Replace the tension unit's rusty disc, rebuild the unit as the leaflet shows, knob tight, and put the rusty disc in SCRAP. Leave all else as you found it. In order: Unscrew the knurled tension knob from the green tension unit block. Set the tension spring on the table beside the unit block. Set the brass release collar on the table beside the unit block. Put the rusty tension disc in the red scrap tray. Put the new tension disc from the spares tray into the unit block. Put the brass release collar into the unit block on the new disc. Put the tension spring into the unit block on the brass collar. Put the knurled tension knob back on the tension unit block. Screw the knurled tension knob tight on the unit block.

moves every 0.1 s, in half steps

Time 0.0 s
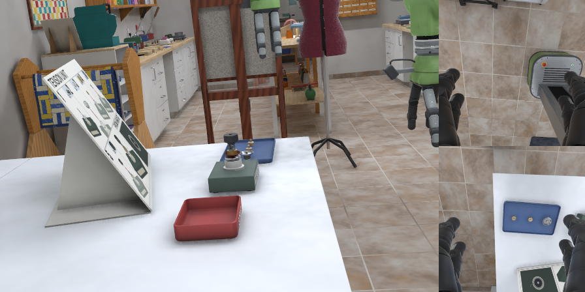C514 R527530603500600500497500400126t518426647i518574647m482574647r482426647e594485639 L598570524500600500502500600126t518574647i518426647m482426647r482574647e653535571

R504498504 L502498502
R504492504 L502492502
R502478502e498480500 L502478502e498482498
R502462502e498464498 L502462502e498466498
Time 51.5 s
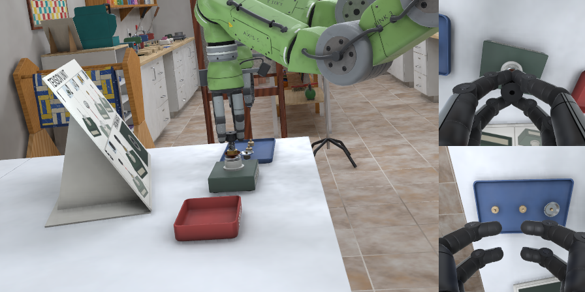C514 R508562593500600500487500401020t518482630i518518630m482518630r482481631e575511555 L499564531500600499517499401000t519506646i518493646m482493646r482506646e552524479

L502498498500390500500
L502498498502390500500
L502498496500390500500
L502498496500390500500
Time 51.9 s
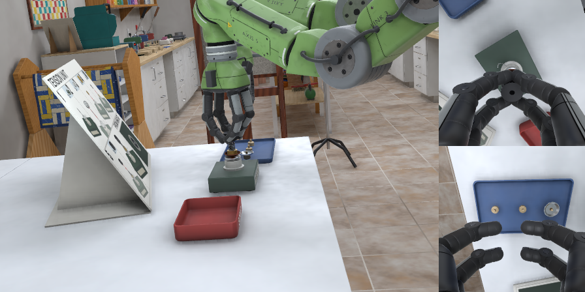C514 R508562593500600500487500401020t518482630i518518630m482518630r482481631e575511555 L499564531501600500585499447000t519506646i518493646m482494646r482506646e552526479

L502498498500390500500
L502498498500398500500
L502494498500436502500
L502490496r500488494
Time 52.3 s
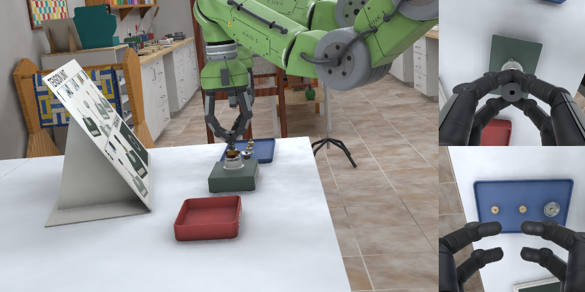C514 R508562593500600500487500401020t518482630i518518630m482518630r482481631e575511555 L499563531500600500600500504000t519506646i518494646m482494646r482506646e552526480

hold
L504496498
L504498498i500512495
hold
hold
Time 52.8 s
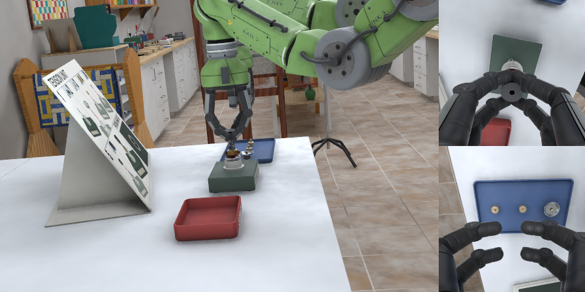C514 R508562593500600500487500401020t518482630i518518630m482518630r482481631e575511555 L499563531500600500600500503000t519506646i518493646m482493646r482506646e552526480

hold
hold
L502498496
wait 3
L504488496
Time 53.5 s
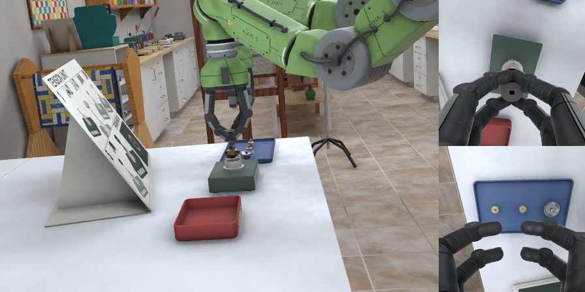C514 R508562593500600500487500401020t518482630i518518630m482518630r482481631e575511555 L499563530500600500600500503000t519506646i518493646m482493646r482506646e552526480

R502498494 L504480496500498500500
R499498482 L499476488500492500500t500492496
R496496468 L494476474500486500500
R493496448 L487484449500484500500
